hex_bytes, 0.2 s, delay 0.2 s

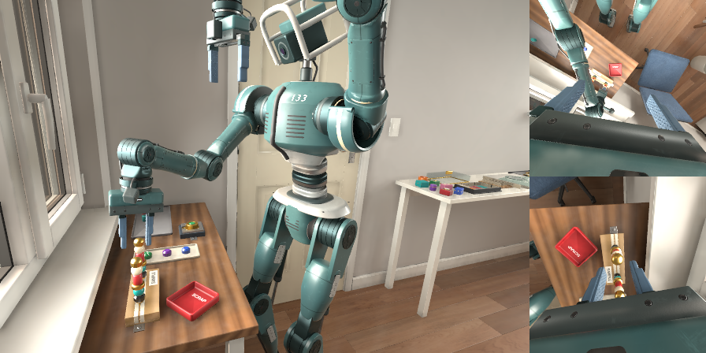R -289 332 608, -5 100 -8, -87 -8 -49, 42. L -91 -48 716, 0 100 0, 66 0 -75, 110. Base. Camera 1287, 1 26 97, 100 -4 0

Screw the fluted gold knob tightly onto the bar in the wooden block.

7CD7B572975B85D7FD9E3800800800800800800000800800800
